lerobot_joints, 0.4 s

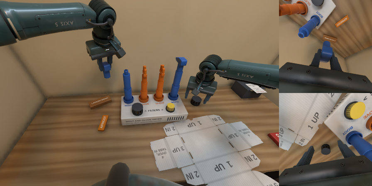R joints 91 59 -101 94 -101 76 -108, 511 -355 122, 16 -12 -98, 57 82 -1, 78. L joints 111 11 -105 70 -87 85 -97, 590 68 291, 31 16 -94, -45 89 0, 27. Torso joints 365. Base. Head -8 41. Camera 113 -12 541, 75 -11 -66, -14 -99 0
{"right_j1.pos": 91.1, "right_j2.pos": 59.1, "right_j3.pos": -101.3, "right_j4.pos": 94.4, "right_j5.pos": -101.1, "right_j6.pos": 76.4, "right_j7.pos": -107.9, "right_grip.pos": 71, "left_j1.pos": 111.4, "left_j2.pos": 11.4, "left_j3.pos": -104.7, "left_j4.pos": 69.6, "left_j5.pos": -87.1, "left_j6.pos": 85.4, "left_j7.pos": -96.9, "left_grip.pos": 25, "t1.pos": 365.3, "forward.pos": 0.0, "left.pos": 0.0, "turn_left.pos": 0.0, "pan.pos": -8.1, "tilt.pos": 40.9}

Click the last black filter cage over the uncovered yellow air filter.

{"right_j1.pos": 84.7, "right_j2.pos": 51.7, "right_j3.pos": -100.5, "right_j4.pos": 68.6, "right_j5.pos": -97.1, "right_j6.pos": 69.3, "right_j7.pos": -125.7, "right_grip.pos": 71, "left_j1.pos": 111.8, "left_j2.pos": 4.9, "left_j3.pos": -100.2, "left_j4.pos": 60.4, "left_j5.pos": -85.4, "left_j6.pos": 84.4, "left_j7.pos": -116.5, "left_grip.pos": 20, "t1.pos": 365.3, "forward.pos": -0.1, "left.pos": 0.0, "turn_left.pos": 0.0, "pan.pos": -8.1, "tilt.pos": 40.9}
